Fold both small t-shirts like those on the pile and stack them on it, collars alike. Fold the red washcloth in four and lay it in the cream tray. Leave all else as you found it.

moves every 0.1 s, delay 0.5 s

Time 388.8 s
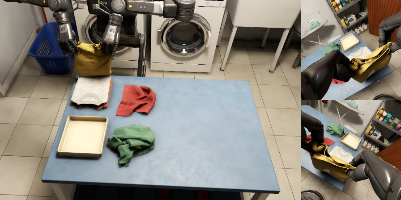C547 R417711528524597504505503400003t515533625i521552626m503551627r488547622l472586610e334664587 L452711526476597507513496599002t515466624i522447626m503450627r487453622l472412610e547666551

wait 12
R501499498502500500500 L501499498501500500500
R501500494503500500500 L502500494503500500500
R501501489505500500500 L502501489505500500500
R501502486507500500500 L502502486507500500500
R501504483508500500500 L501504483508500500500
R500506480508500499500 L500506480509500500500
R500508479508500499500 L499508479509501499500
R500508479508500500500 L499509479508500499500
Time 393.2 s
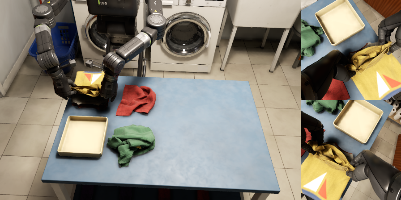C547 R417745490527576560506561421003t515533625i521551626m503550627r488547622l472586610e382684556 L452745489478575562512439578001t515466624i522447626m503451627r487453622l472412610e512686542

hold
R500499502
R500499503
hold
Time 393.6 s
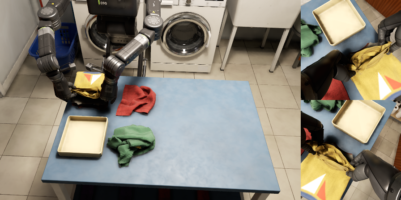C547 R417746489527575560505561421003t515533625i521551626m503550627r488547622l472586610e385684556 L451746488479575562512439578001t515465624i522447626m503451627r487453622l472412610e510687542

hold
hold
hold
hold
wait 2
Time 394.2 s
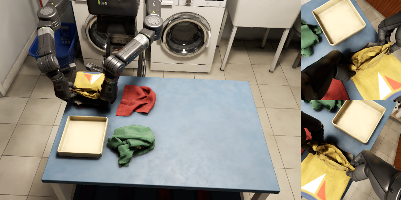C547 R417746490527575560505561421003t515533625i521552626m503550627r488547622l472586610e384684556 L451746488479575562512439578001t515465624i522447626m503451627r487453622l472412610e510687542

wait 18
R500498503t507546474i497474486m502485491r499501500 L501499502t506457475i496528485m502514491r500499500
Rt504529487i498489495m501497496r499508501l501496501 L501498503t503473488i498513494m501502496r499492501l500505501
R499497504t501502497i500512500m500511498r498522502l501488500 L501497503t501499498i499490500m500483501r498482501l501511500
R499497504t500488499i500519500m500517499r499521500l502487499 L501497504t500513500i499482500m501480499r499479500l501512499
R500497504t500484500i501519498m501516499r499515499l500496499 L500497504t500518501i500479499m501484498r500485500l500506499
R501498504t500485501i500514498m501517500r500511499l499502499 L500498504t499516501i500486498m501484499r501494499l500502499
R501498504t500495500i500504499m501514500r501509499l499501499 L500498503t500505501i500496499m500486500r501495499
R500498504m500512500r502508499l500499499 L501498503i500502499m500489500
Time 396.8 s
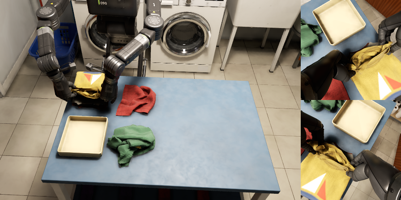C547 R417746490527575560505561421005t515535624i520556626m504555626r487556623l472581611e383684556 L452746489479575562512439578004t515463623i521443627m504445626r486445623l472418611e511687542

R500498504i500498501m500508501r501503500 L501498503t500498500i500503500m499492501
R500498503t500501500r500499501 L500498503
R500498503t500501501r500497501 L500497504
R500498504m499501501 Lm499499501
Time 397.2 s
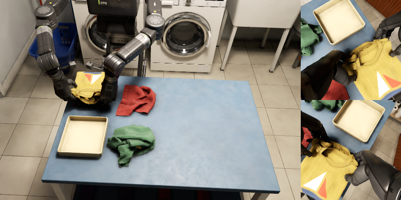C547 R416744491527575560505561421039t515520624i521574625m505574624r487574621l472575609e380684557 L452745490479576562512439578040t515481625i521425625m505426624r487429622l472425609e513686542

Rm499500501 L501498503
R500498503m499498501 L500498503m500502501
Rm499497501 L500498503m500503501
Rm499497501 Lm500503501
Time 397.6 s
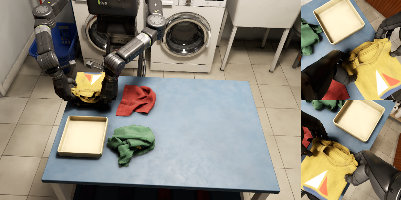C547 R416744492527575560505561421040t515521624i521573625m505578625r488574622l472575609e378683557 L452744490479576562512439578039t515479624i521427625m504422624r487427621l472425609e514686542

Lm500503500
R501499502m500498500 Lm500502499
Lm500502499
Rm501498500
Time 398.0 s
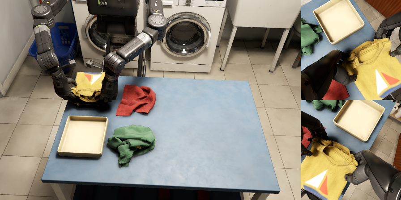C547 R416744493527575560505561421038t515521625i521573625m504576626r488573622l472575609e377683557 L452744491479575562512439578038t515479624i521427625m504424626r487427621l472425609e515686542

hold
Rm500499500
Rm500500499
R500499501499500500500m500501499 L500499500
R500498498497500500500 L500498497498500500500
R499498494495500500500r499500500 L500498494495500500500
R499497490493500500500 L501497490492500500500
R498496486490500501500 L501496487490500500500
R498495483487500501500e494494501 L502495483487500501500e505494501
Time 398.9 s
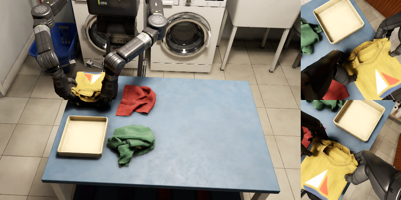C547 R416744493527575560505561421036t515521625i521573625m504572625r488573622l472575609e377683557 L452744491479575562512439578036t515479624i521427625m504428625r487427621l472425609e515686542

R497495482484500501500 L502495482485500501500
R497495483484500500500r501500500 L502495482484500501500
R497495483483500500500 L502495483483500501500
R496494484483500500500 L503494484483499501500
